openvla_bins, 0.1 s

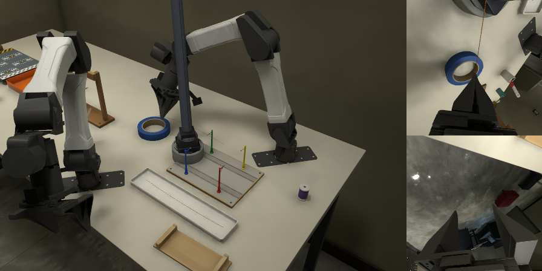R -281 195 753, 16 98 12, 96 -12 -26, 75. L -133 -65 1164, -47 80 36, -66 -6 -75, 0. Camera 1521, 0 -80 -60

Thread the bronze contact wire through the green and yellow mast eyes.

128 128 128 128 128 128 255 130 129 126 128 127 127 0
